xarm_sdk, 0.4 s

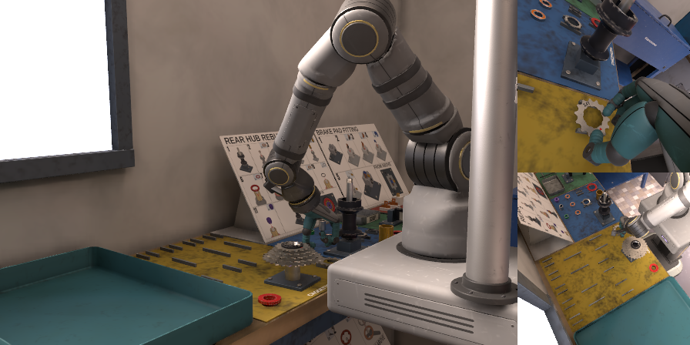R 324 -25 844, 13 -5 -99, -47 -88 -1, 13, tips 14 21 90, 14 56 91, 5 36 62. Camera -255 859 1147, 64 -76 -13, -77 -64 -1
arm.set_servo_cartesian([324.5, -25.4, 844.0, -179.1, -7.9, -28.2])
arm.set_gripper_position(134)
arm.move_thumb(13.9, 20.7, 90.3)
arm.move_index(14.5, 55.6, 91.1)
arm.move_middle(4.9, 36.4, 62.2)

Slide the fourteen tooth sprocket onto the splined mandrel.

arm.set_servo_cartesian([323.7, -28.9, 826.8, -178.9, -6.9, -32.0])
arm.set_gripper_position(114)
arm.move_thumb(14.3, 21.4, 90.8)
arm.move_index(14.5, 55.3, 92.3)
arm.move_middle(5.2, 37.4, 62.5)
